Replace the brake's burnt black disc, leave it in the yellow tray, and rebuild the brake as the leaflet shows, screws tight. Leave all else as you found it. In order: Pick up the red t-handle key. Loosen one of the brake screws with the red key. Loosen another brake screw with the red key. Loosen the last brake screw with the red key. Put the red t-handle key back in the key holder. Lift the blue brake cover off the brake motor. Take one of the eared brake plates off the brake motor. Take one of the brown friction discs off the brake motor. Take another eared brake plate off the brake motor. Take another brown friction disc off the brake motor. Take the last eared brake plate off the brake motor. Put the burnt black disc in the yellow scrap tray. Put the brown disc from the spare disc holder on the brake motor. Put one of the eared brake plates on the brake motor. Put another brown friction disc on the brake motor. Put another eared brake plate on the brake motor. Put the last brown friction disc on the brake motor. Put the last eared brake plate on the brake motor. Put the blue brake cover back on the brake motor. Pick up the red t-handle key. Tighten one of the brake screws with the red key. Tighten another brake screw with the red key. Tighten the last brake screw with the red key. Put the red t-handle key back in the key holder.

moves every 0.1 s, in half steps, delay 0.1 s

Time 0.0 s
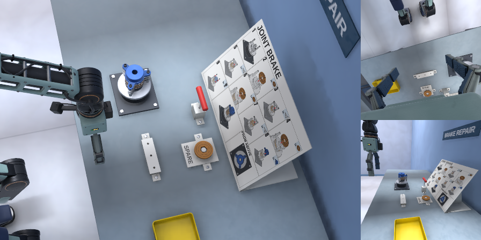C564 R472840397499600500475500597138e394734385

hold
R500494500
R500480500e500482500
R500464500e500464500
R500460500e502456501
R500468500e502462501
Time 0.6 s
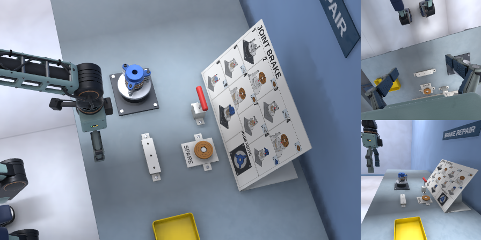C564 R472834397499600500475500597138e393730385

R500480500e502478501
hold
hold
hold
hold
hold
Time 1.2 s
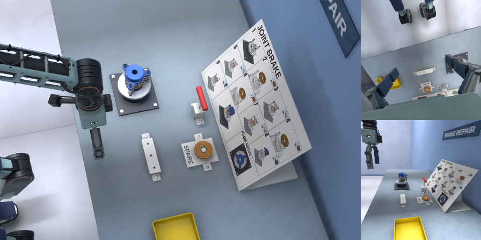C564 R472831397499600500475500597138e394725385

B505500500
B518501500
B534501500
B546501500
B549501500
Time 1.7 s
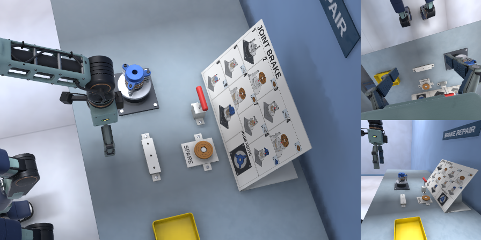C564 R481831400499600500475500597138e400725387

B546502500
B536502500
R498500499 B520501500
hold
hold
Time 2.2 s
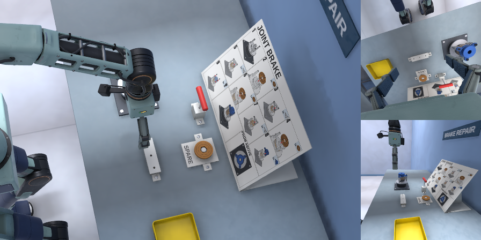C564 R500831405499600500475500597138e421725393

hold
hold
hold
hold
R502500501
R511500504
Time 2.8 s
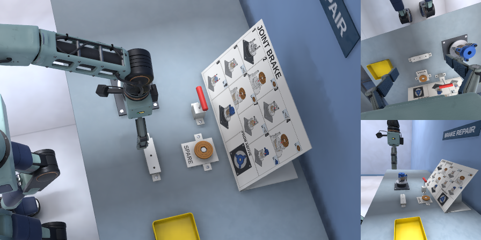C564 R499831405499600500475500597138e421725393

R526502511
R541504521
R560506530498500499500
R571508538
R581514548
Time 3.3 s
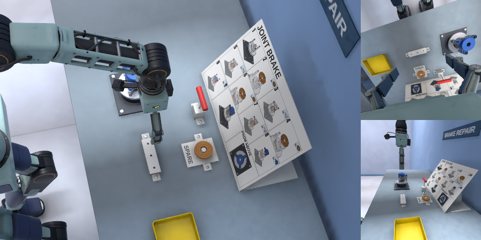C564 R510831410499600499475501597138e429727396

R587522554501498498500
R587528559
R582532561
R577538564
R570542561
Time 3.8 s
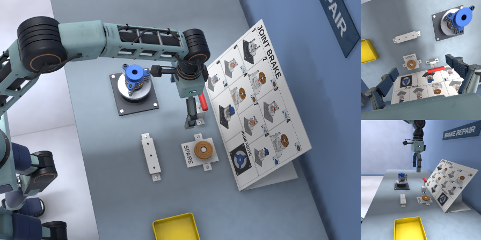C564 R535839427499600499475501597138e455744406

R560542558
R548538549503498497500
R537534541
R526526528
R516516521
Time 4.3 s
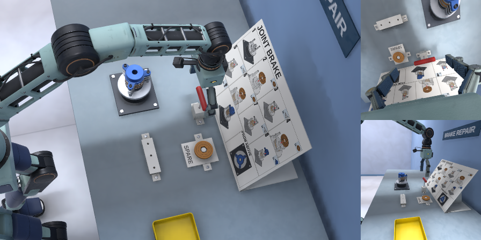C564 R547849438499600499474500597138e466756412

R507506509
R503500503
R500500500
hold
hold
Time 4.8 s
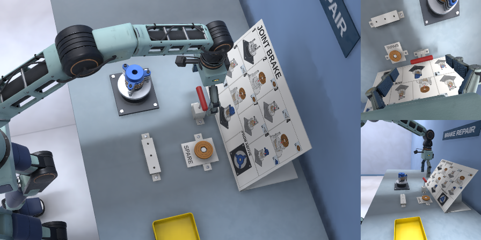C564 R548850440500600500474500597138e467759413

hold
R502516501500502500462
R502532501
R501540503500502500500
R501536503
R499530502
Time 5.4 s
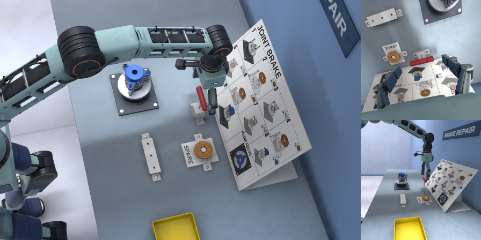C564 R549856440500600500475500597116e469761414

R500524500
R500518500
R500512500
R500506500
hold
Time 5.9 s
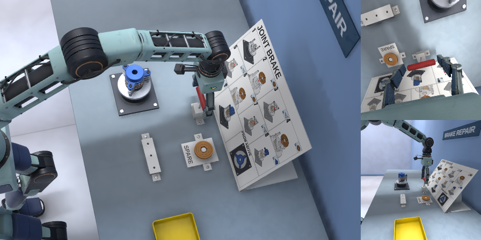C564 R549862441500600500475500597100e470763415

hold
R500500500500500500468
hold
hold
hold
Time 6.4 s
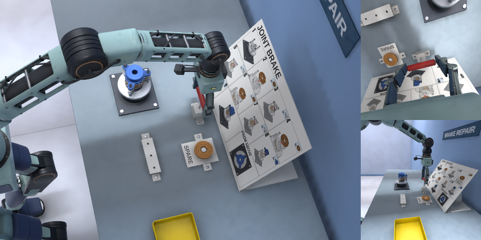C564 R549862441500600500475500597079e470763415

hold
hold
R500494500
R499482502
R499468502
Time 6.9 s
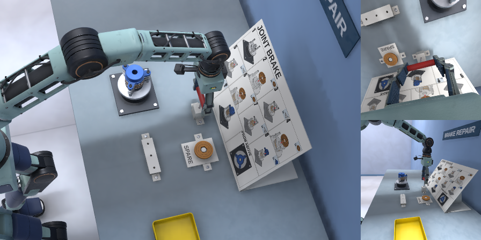C564 R549861441500600500475500597078e470763415

R500460500
R500456500
R500454500
R500466500
R500484500
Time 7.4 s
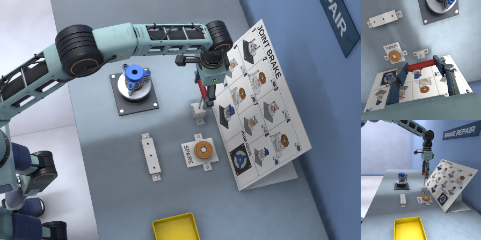C564 R548849441500600500475500597078e467759414

hold
hold
R492482504500526500500
R481462510500556500500
R458450521500576500500
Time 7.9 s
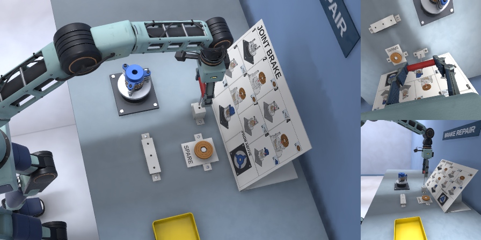C564 R547845442500600500496500600078e465757415

R438446531500590500500
R426448535502602501500
R421452538501612503500
R418460539501614503500
R418466541499612502500
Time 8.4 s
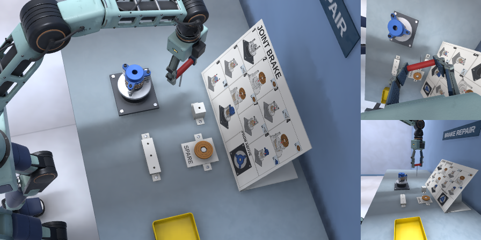C564 R529833450501600500574499568078e450745420

R416474540501608503500
R418484541501600503500
R436502530499582502500
R457518521499566502500
R481522510499536502500
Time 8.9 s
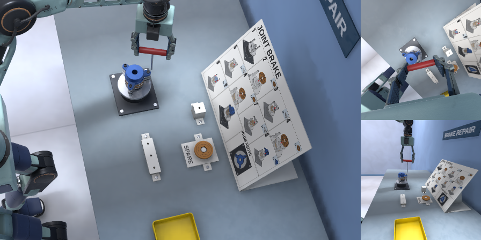C564 R508830460500600500598500478078e432736425

R495518502
R500510500502502501500
hold
hold
hold
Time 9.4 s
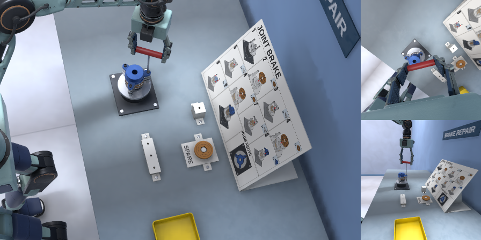C564 R508832461500600500596500473078e432736425

R500504500
R502508501
R502514501
R500514500
R498508499
hold
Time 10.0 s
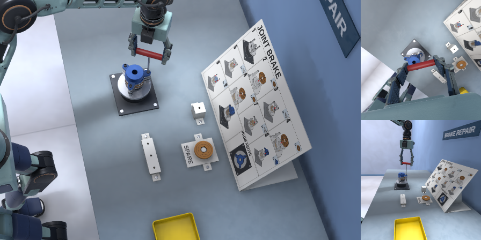C564 R508835461500600500596500473078e432737426

hold
R500502500498452499500
R500502500498402499500
R500502500500386500500
R500502500499386502500
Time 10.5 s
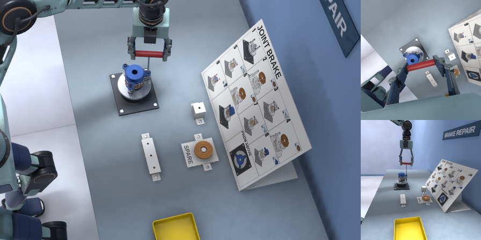C564 R508835461501600500600499509078e433736424

R500502500500386500500
R500502500500384500500
R500502500500384500500
R500502500498386499500
R500502500498384499500
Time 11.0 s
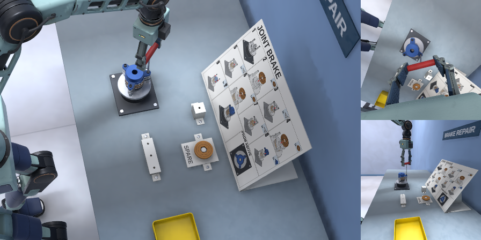C564 R508835461500600500538500592078e437736418

R500502500500386500500
R500502500500386500500
R500502500500384500500
R499502502498386499500
R499502502500386500500
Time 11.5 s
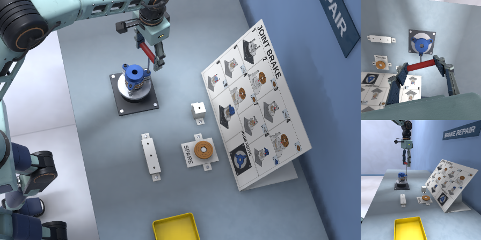C564 R508835461500600500434500575078e440736414

R500502500500384500500
R500502500500384500500
R499502502500384500500
R499502502500384500500
R499502502500386500500
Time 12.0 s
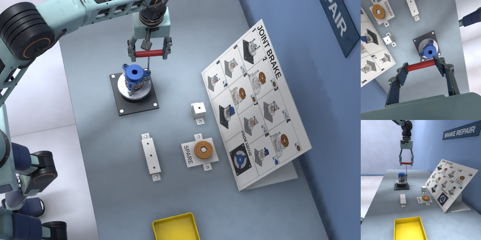C564 R508835461500600500403500475078e443736409

R500502500500384500500
R500502500500384500500
R500502500500386500500
R499502502500384500500
R499502502500394500500
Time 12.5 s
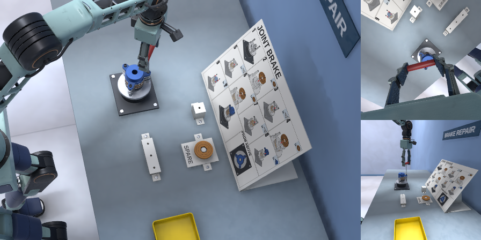C564 R508835461501600499488500401078e448738403

R499502502502434501500
hold
R499502502502496501500
hold
hold
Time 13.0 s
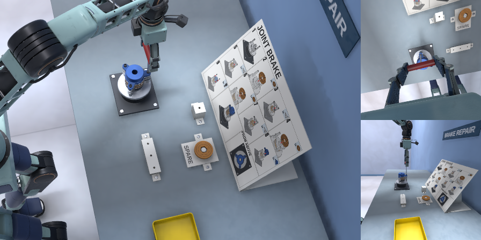C564 R508835461500600500529500404078e449738401

R499494502
R499488502502510501500
R499486502502550501500
R500494500500594500500
R502500501499616502500
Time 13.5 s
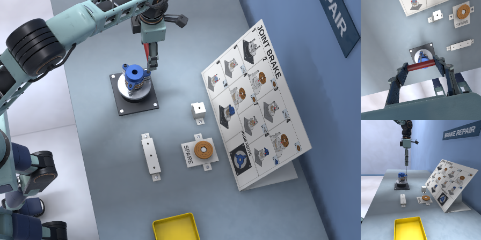C564 R507833461500600500513500401078e448738401

R502500501499616502500
R500498500500618500500
R500500500500618500500
R500500500500616500500
R502500501500614500500
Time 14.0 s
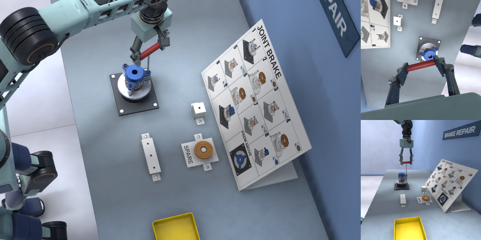C564 R508833461500600500412500453078e444736408

R500500500500616500500
R500500500502618501500
R500500500502618501500
R500498500500616500500
R500498500500616500500
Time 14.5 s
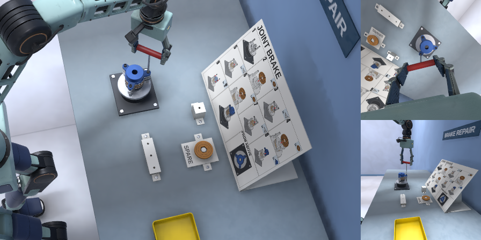C564 R508833461500600500419500558078e440736413

R500500500502618501500
R501500498502618501500
R501500498502618501500
R500500500500618500500
R500500500500618500500
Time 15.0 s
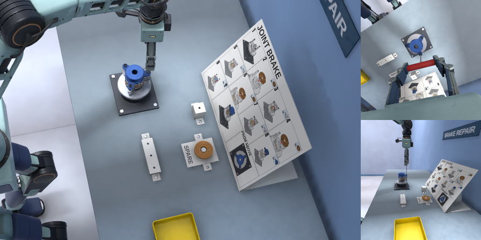C564 R508833461500600500506500600078e437735416

R500500500500616500500
R501500498502618501500
R501498498502618501500
R500500500502616501500
R500500500500616500500
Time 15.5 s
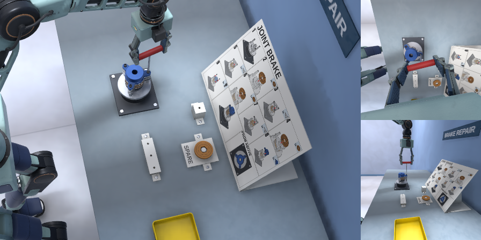C564 R508833461500600500592500538078e434736421

R500500500500610500500
R498500499500570500500
R498500499
R500500500500502500500
R500500500500500500500
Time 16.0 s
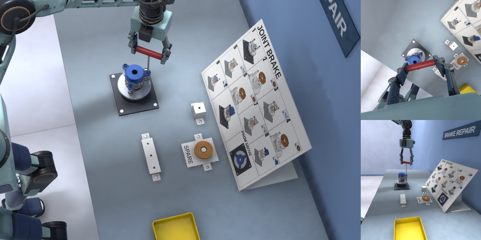C564 R508833461500600500594500465078e432736424

hold
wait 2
R500504500
R500510500
R500514500
hold
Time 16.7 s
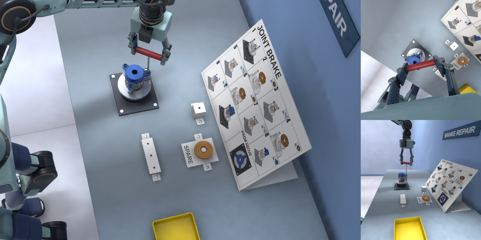C564 R508834461500600500594500465078e432736425

R500502500
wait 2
R500502500500454500500
R500502500500406500500
R500502500500388500500
R499502502500388500500
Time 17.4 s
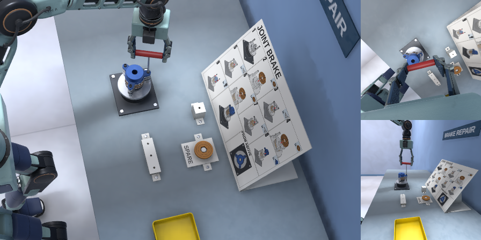C564 R508835461500600500599500510078e434736422

R499502502498386499500
R499502502499386502500
R500502500499388502500
R500502500500388500500
R499502502500388500500
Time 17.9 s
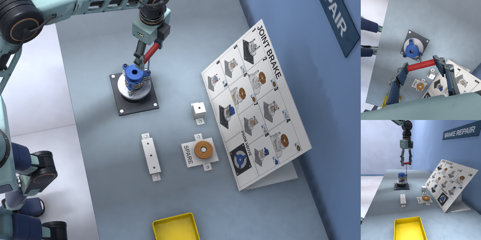C564 R508835461500600500547500588078e437736418

R499502502500386500500
R499502502500386500500
R499502502500384500500
R499502502500388500500
R500502500500386500500
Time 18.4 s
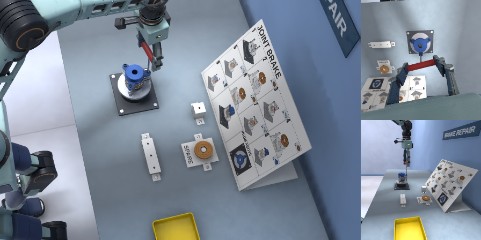C564 R508835461501600500445501584078e440736413

R500502500500386500500
R499502502500386500500
R499502502500388500500
R497502501500388500500
R498502499500386500500
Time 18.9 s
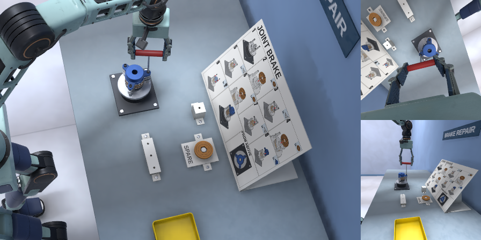C564 R508834461501600500400501491078e443736409

R500502500500384500500
R500502500499388502500
R500502500499388502500
R500502500500386500500
R500502500500388500500
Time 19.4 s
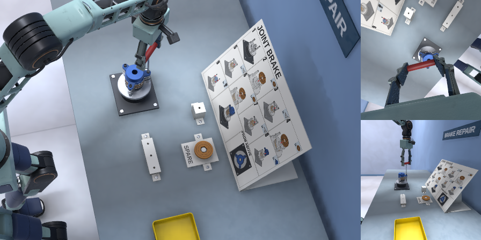C564 R508834461500600500462500408078e447737404

R500502500500386500500
R500502500500396500500
R500502500502434501500
hold
hold
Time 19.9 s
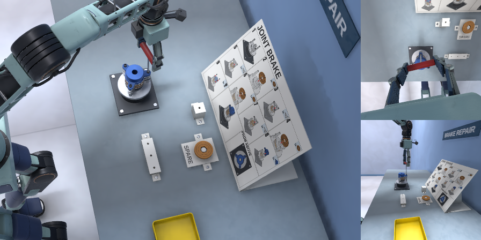C564 R508834461500600500551499414078e451739399

hold
R499494502
R499488502502508501500
R499486502502550501500
R500494500500594500500
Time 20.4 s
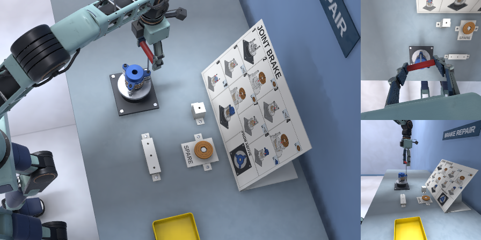C564 R507833461500600500546500411078e451739399

R499500502499614502500
R499500502499616502500
R500498500500614500500
R502500501500616500500
R502500501500616500500
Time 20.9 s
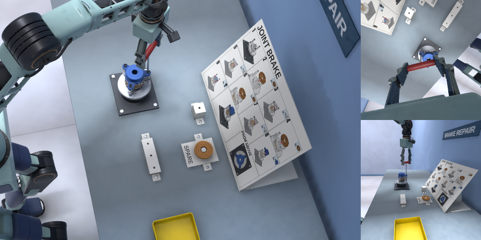C564 R507833461500600500443500418078e446737404

R502500501500616500500
R500498500500616500500
R500500500502616501500
R500500500502618501500
R500500500499616502500
